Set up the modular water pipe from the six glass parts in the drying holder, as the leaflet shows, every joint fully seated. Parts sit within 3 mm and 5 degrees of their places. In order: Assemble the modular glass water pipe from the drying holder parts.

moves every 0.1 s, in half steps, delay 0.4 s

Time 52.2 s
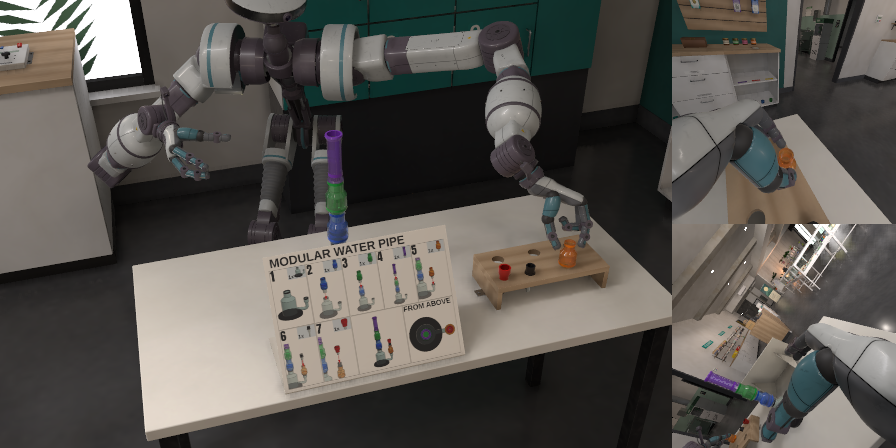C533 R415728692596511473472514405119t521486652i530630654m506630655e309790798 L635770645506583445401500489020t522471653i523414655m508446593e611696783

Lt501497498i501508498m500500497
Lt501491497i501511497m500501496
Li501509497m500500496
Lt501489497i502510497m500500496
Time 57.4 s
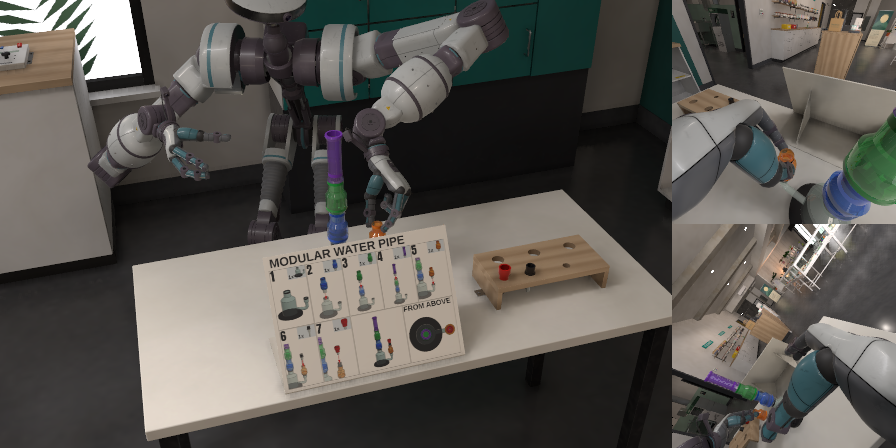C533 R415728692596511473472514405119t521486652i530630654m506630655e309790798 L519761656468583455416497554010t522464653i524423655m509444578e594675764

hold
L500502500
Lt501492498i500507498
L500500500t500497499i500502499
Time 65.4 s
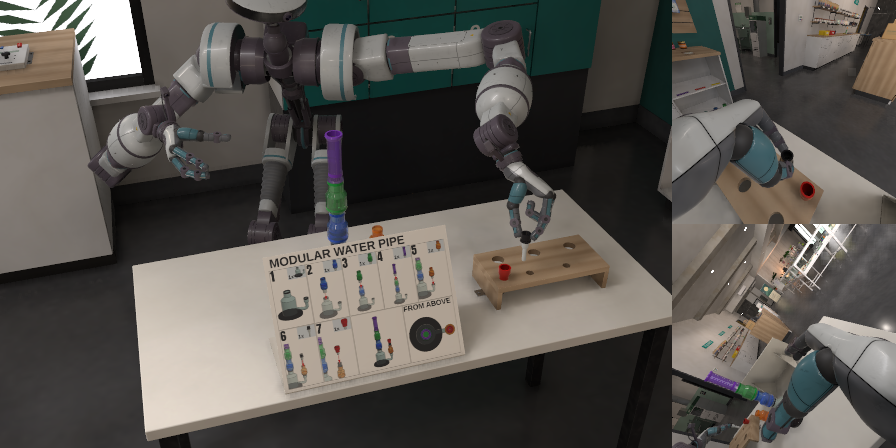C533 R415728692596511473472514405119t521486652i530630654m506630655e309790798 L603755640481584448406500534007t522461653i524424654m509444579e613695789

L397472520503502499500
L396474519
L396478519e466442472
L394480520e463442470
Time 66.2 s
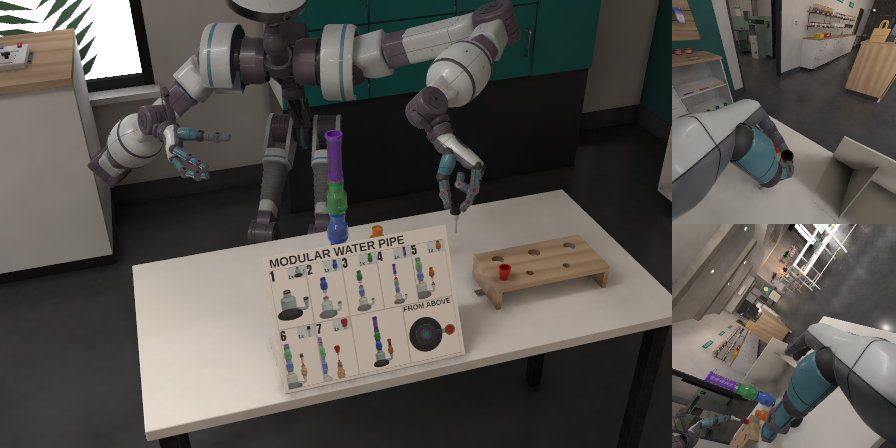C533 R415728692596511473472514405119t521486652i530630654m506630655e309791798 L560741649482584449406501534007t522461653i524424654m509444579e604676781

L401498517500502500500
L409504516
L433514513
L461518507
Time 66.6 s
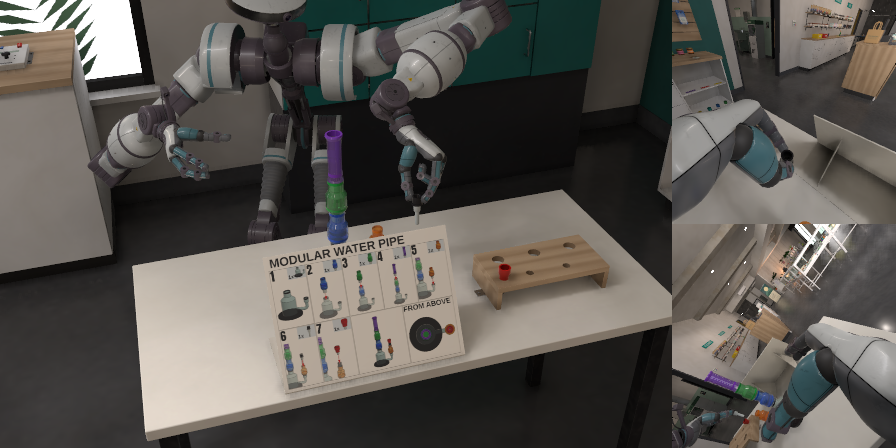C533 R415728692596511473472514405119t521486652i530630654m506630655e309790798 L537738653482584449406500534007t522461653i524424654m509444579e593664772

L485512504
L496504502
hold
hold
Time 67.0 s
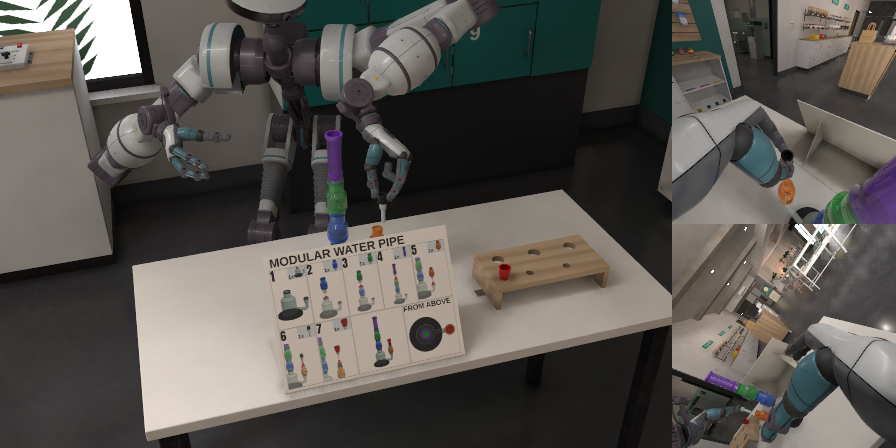C533 R415728692596511473472514405119t521486652i530630654m506630655e309790798 L520739656482584449406501535007t522461653i524424654m509444579e584659765

L501504498501500503500
L503508499501500506500
L502514501
L502516501
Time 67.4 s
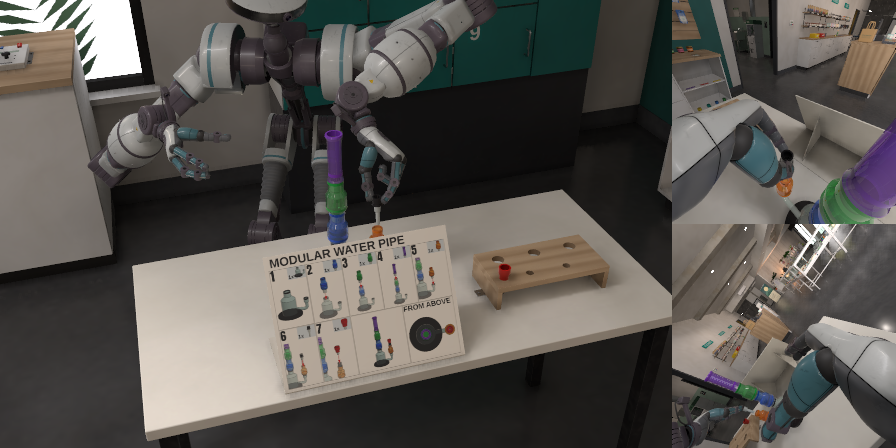C533 R415728692596511473472514405119t521486652i530630654m506630655e309790798 L519740656481584449406500535007t522461653i524424654m509444579e584659764

L500520500
L498522499
L500528500
L500532500
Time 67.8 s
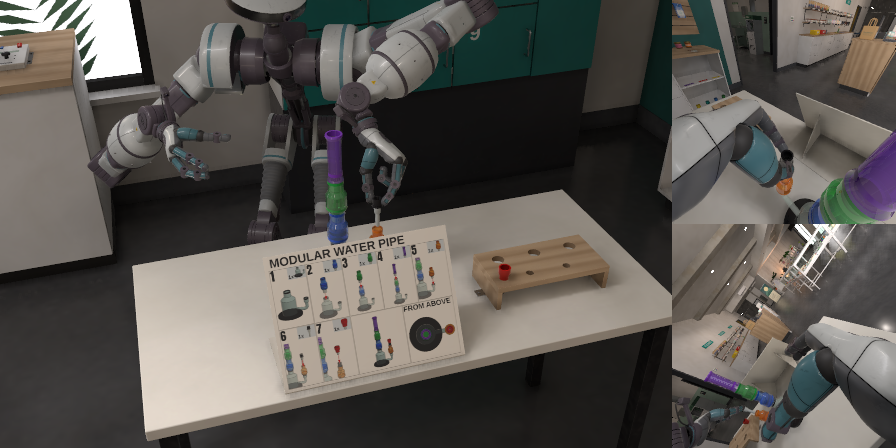C533 R415728692596511473472514405119t521486652i530630654m506630655e309790798 L519742656479584449406498535007t522461653i524424654m509444579e585660764

L500530500
L500524500
L500522500
L500520500
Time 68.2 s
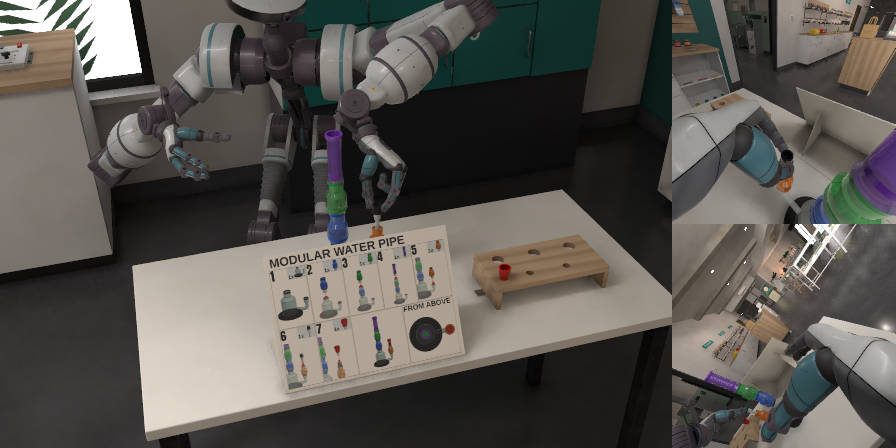C533 R415728692596511473472514405119t521486652i530630654m506630655e309790798 L519748656479584449406498535007t522461653i524424654m509444579e585662762

L502520501
L502518501
L500518500
L500516500
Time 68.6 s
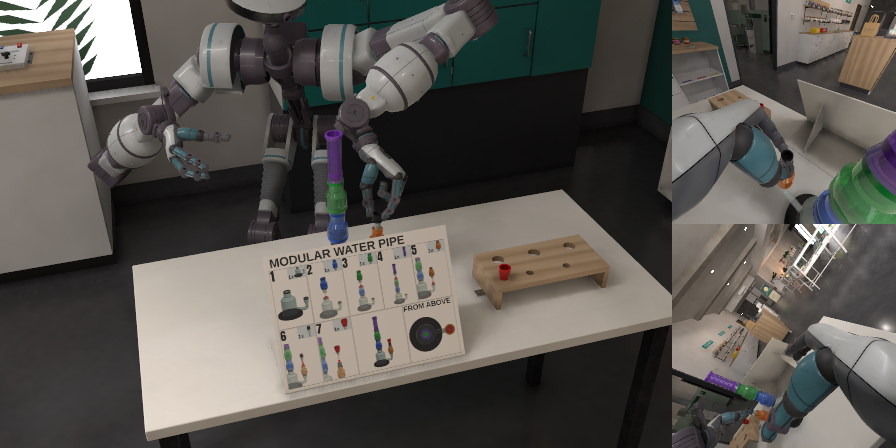C533 R415728692596511473472514405119t521486652i530630654m506630655e309790798 L519753656479584449406498535007t522461653i524424654m509444579e585664760

hold
L500502500
hold
hold
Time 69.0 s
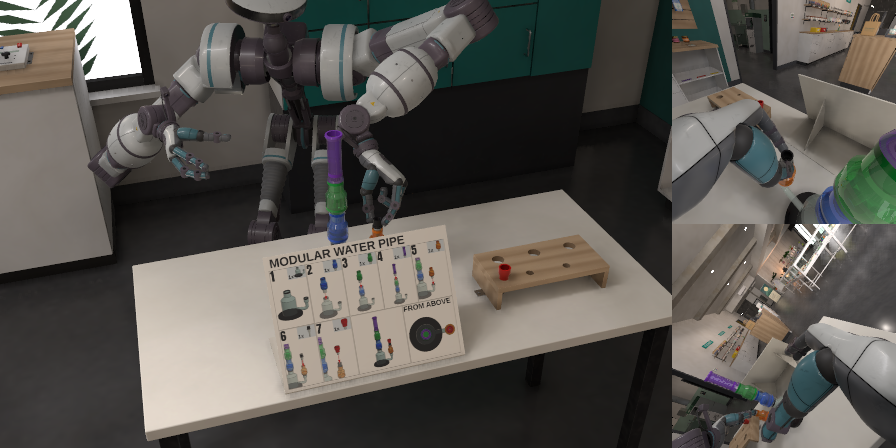C533 R415728692596511473472514405119t521486652i530630654m506630655e309790798 L519757656479584449406498535007t522461653i524424654m509444579e584665759

L500500500t501495499i501505499
L500498500t499500500i500501500
Lt500501500i500499500
hold
Lt501501500i500499500
Li500499500
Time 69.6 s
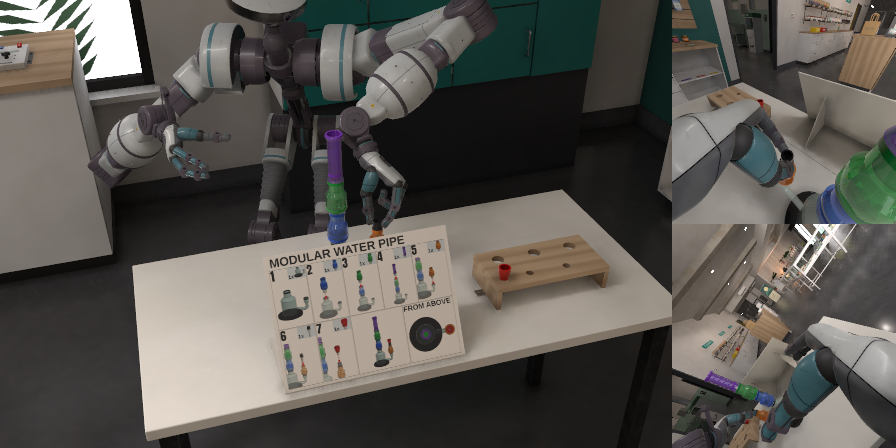C533 R415728692596511473472514405119t521486652i530630654m506630655e309790798 L519758656479584449406498535007t522462653i524424655m509444579e584665759

Lt500505500i499495500m500500501
Lt500509500i499490500m500500502
Lt499512500i498488500m500501509
Lt500508500i499491500m500502510
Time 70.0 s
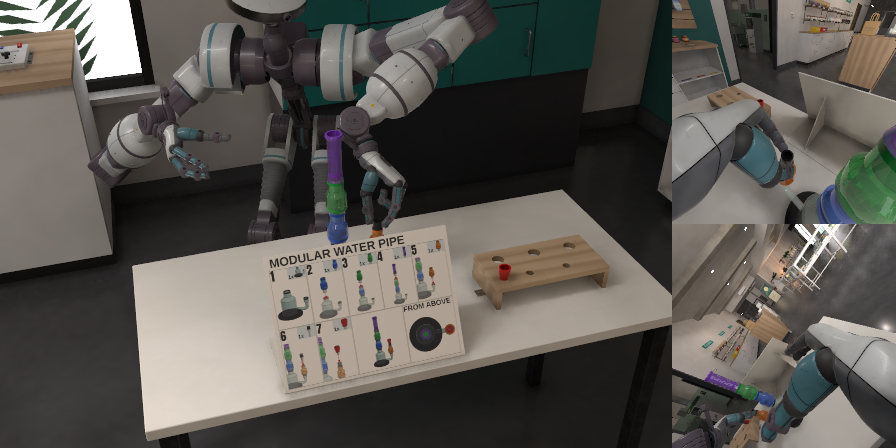C533 R415728692596511473472514405119t521486652i530630654m506630655e309790798 L519757656479584449406498535010t522464653i524422655m509444579e584665759

Li499495500m500501509
Lm499500506
L502496501
L504484508t500504500i500497500
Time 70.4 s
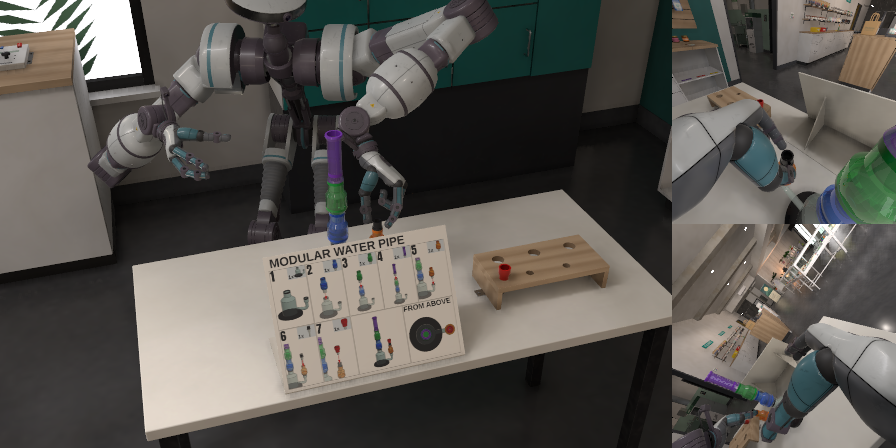C533 R415728692596511473472514405119t521486652i530630654m506630655e309790798 L519757656479584449406498535024t521473653i522412655m509445584e584665759

L513472513i500496500
L541468511500496500500m500500501
L571472502500490500500
L592486490500488500500
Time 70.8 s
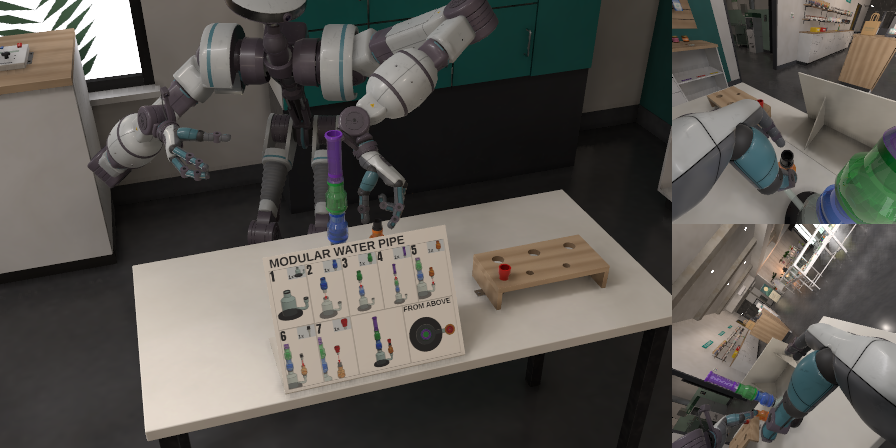C533 R415728692596511473472514405119t521486652i530630654m506630655e309790798 L519757657479584449406498535028t522476653i522408655m508446592e585665760

L600500481501490498500
L602510478501490498500
L602514478501490498500e533530530
L601516476498490499500e528530526
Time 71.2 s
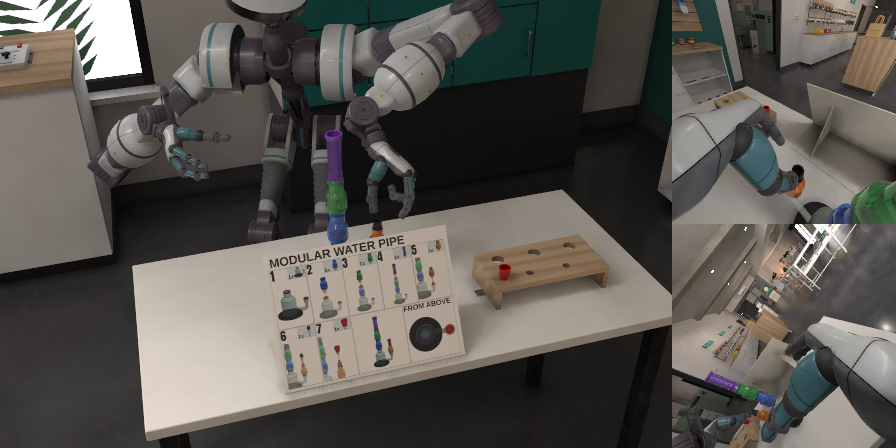C533 R415728692596511473472514405119t521486652i530630654m506630655e309790798 L530750658481583448405498531033t521479653i522405655m508446593e593668769

L601520476498490499500
L599526475499490497500
L598528473499490497500
L597532471498488499500
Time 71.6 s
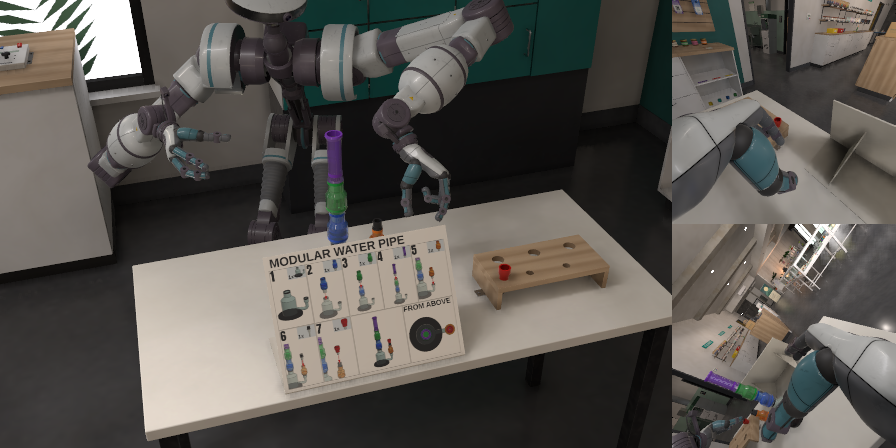C533 R415728692596511473472514405119t521486652i530630654m506630655e309790798 L549752654485584448403498525033t521479653i522404655m508446593e599673774

L595534470498488499500
L588540470499490497500
L578546471499490497500
L556544475499492497500
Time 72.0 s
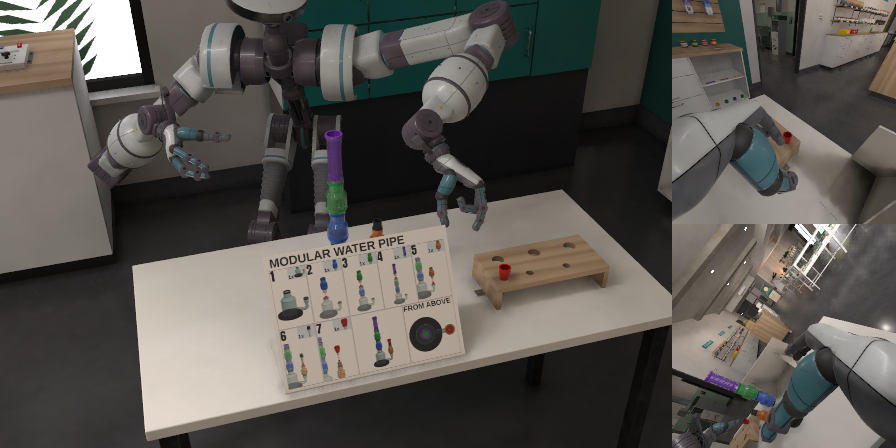C533 R415728692596511473472514405119t521486652i530630654m506630655e309790798 L574758648490584447402499517033t521479653i522404655m508446593e605682778

L531538480498494499500
L512522489498496499500
hold
hold
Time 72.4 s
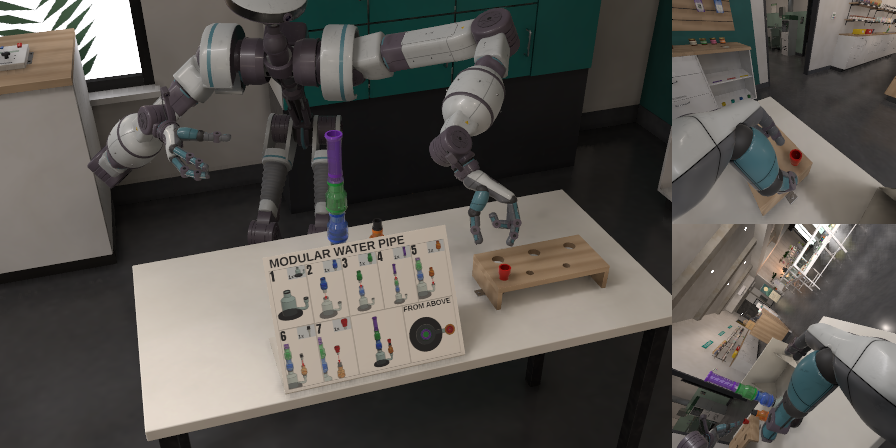C533 R415728692596511473472514405119t521486652i530630654m506630655e309790798 L592767642494584447400499510034t521479653i522404655m508446593e605686775

hold
L498512492t500498501i500502500
L497524483i500501500
L496530478t500495500i500505500m500500499
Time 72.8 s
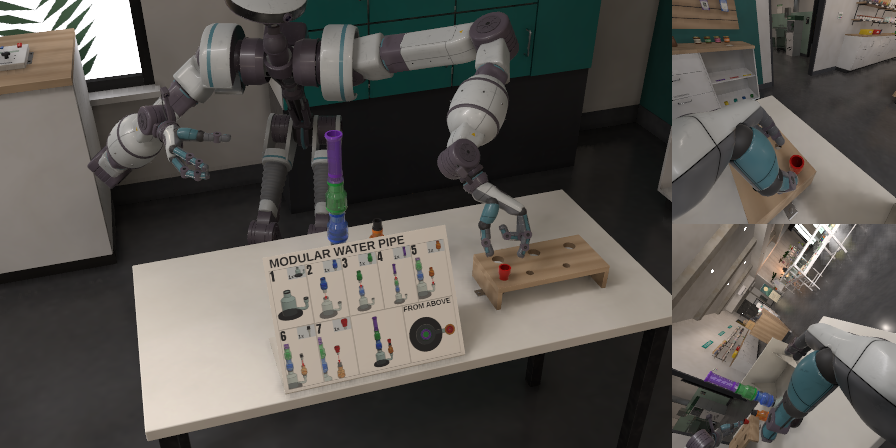C533 R415728692596511473472514405119t521486652i530630654m506630655e309790798 L595771640496584446400500508034t521479653i522404655m508446593e604686773

L497530479t500498500i500501500m500499500
L498526484t500498500i500502500
L498518489t499500500i500501500m500500501
L499510494
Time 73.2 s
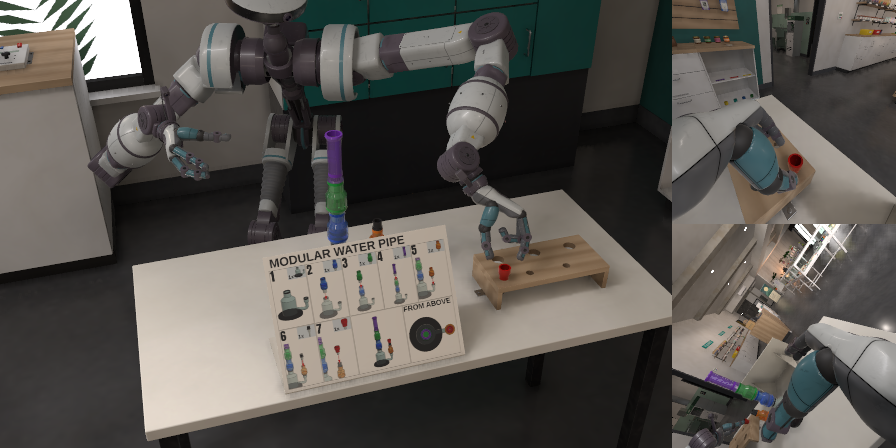C533 R415728692596511473472514405119t521486652i530630654m506630655e309791798 L595775637496584446400500508032t522477654i522405655m508446593e602686769

hold
L500500500
Lt501500500
Lt501498500i500502500
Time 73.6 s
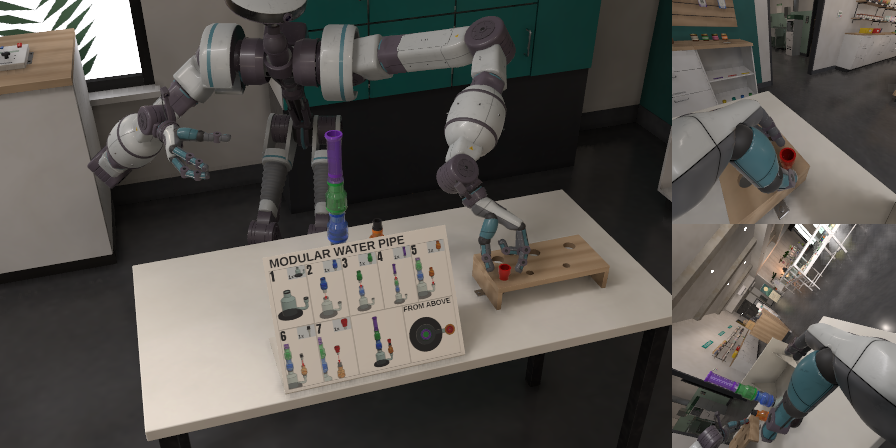C533 R415728692596511473472514405119t521486652i530630654m506630655e309790798 L594779634496584446400500508028t521475653i522408655m508446593e600687765

Lt500495500i500506500
Lt500491500i501509500
Lt500489500i501511500
Lt500489500i501511500
Lt500497499i500504499m500500499
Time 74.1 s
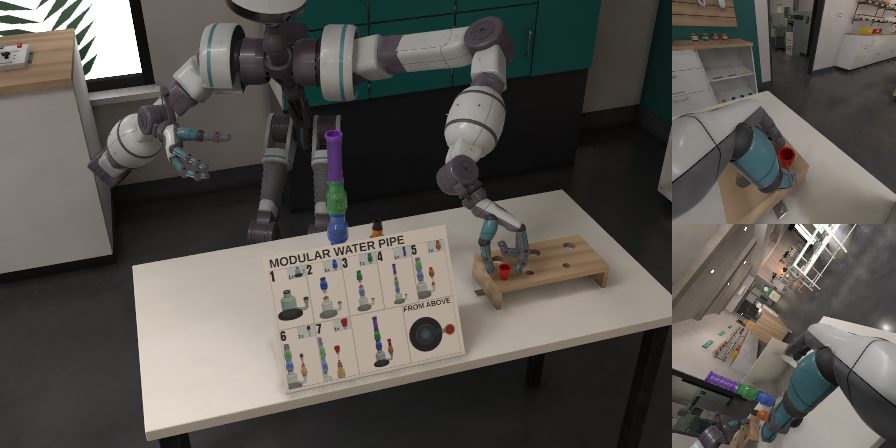C533 R415728692596511473472514405119t521486652i530630654m506630655e309790798 L594780634496584446400500508026t522474653i522410655m508446593e600687765

Lt501495498i501506498m500500497
Lt501491497i502510497m500501496
Li501509498m500500496
Li501509498m500500496
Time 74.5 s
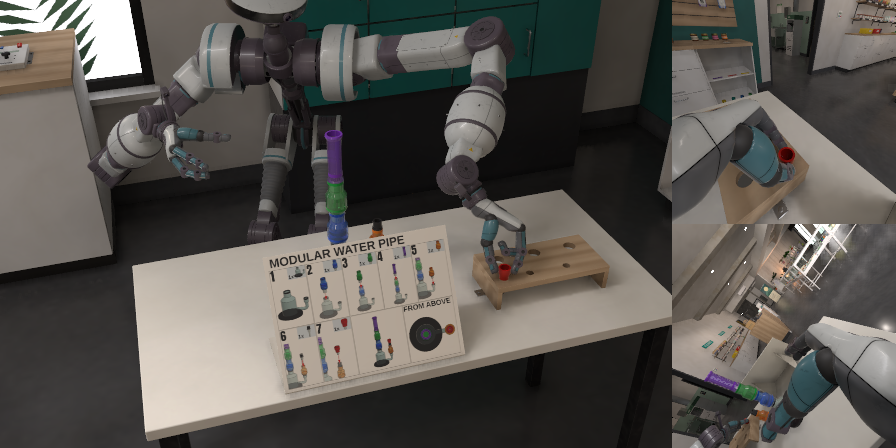C533 R415728692596511473472514405119t521486652i530630654m506630655e309790798 L594779634496584446400500508012t521465654i523419655m508446593e600687765

Lt501491498m500500496
Lm500500496
Lm500500496
L500498500
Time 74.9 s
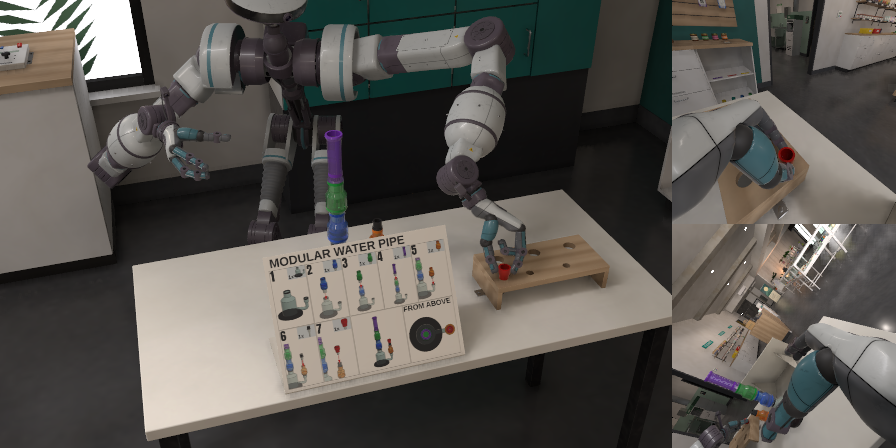C533 R415728692596511473472514405119t521486652i530630654m506630655e309791798 L594780634496584446400500508011t521464653i523420655m508446588e600687765

L500482500m500500496e498486503
L500462500e500482510
L495442504500502500500m500500497
L489428509m500499498
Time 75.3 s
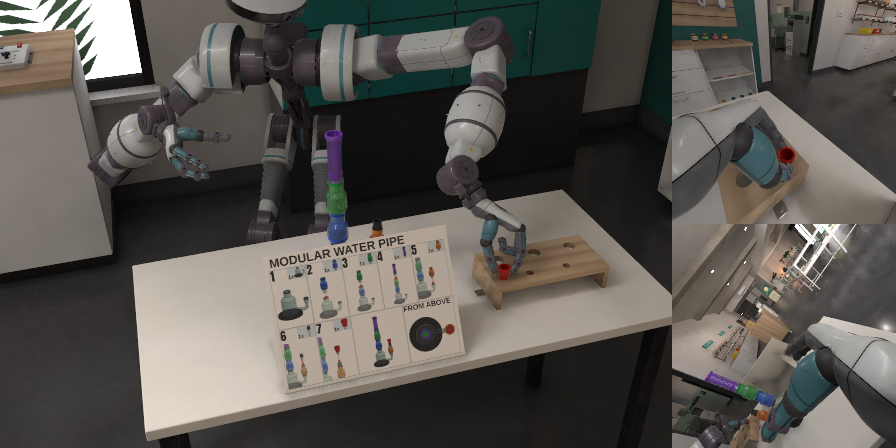C533 R415728692596511473472514405119t521486652i530630654m506630655e309791798 L594780634496584446400500508011t521464653i523420655m508446584e600687765

L475416519500504500500
L455412530500508500500
L440418542500508500500
L430426547502508501500
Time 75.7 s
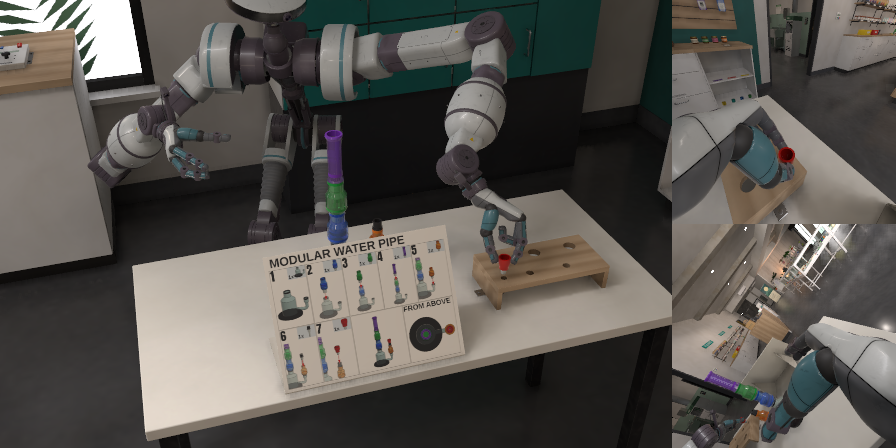C533 R415728692596511473472514405119t521486652i530630654m506630655e309790798 L593768635495584446400500509011t521464653i523420655m509446580e601683769

L423438549502508501500
L417446550502510501500
L412454551500510500500
L409460552500510500500e491470513
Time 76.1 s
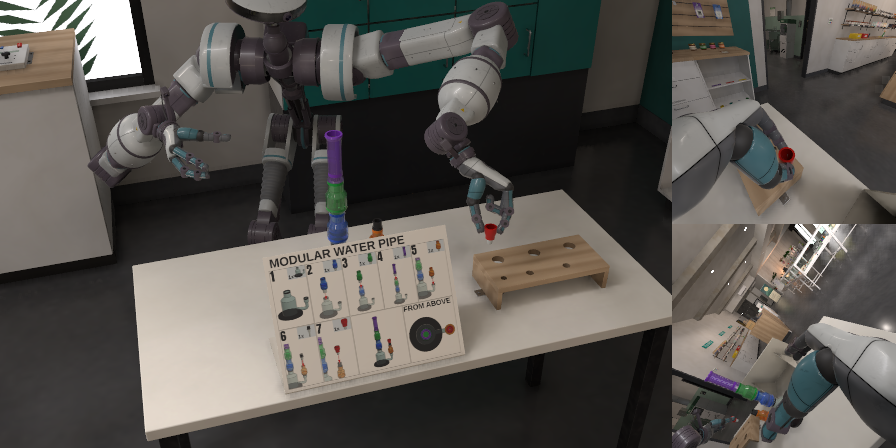C533 R415728692596511473472514405119t521486652i530630654m506630655e309790798 L581750643492584446401500514012t521464653i523420655m509445579e604679778

L406466550503510499500e485464504
L401472546503510499500e481462497
L398480540502510501500
L394488535502510501500
